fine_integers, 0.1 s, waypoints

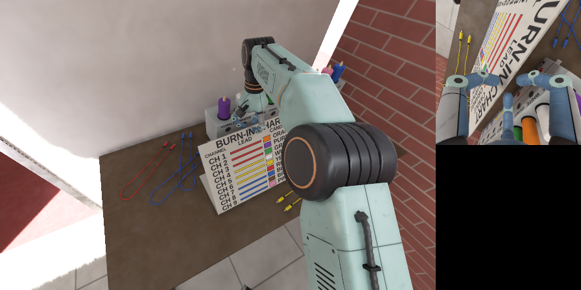R 492 376 255, -6 -10 -99, 54 84 -12, 32, tips 0 -24 133, 21 11 133, -21 11 132. Base. Head 30 51. Camera 38 248 714, 54 32 -78, 51 -86 0
49161,37591,25456,-8741,-29812,1771,3152,0,-2395,13289,2064,1143,13286,-2085,1135,13229,0,0,0,5300,8901

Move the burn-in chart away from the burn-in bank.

48815,37023,24334,-8767,-29783,1673,3156,0,-2439,13243,2051,1143,13292,-2074,1138,13237,-39,60,0,5301,8901
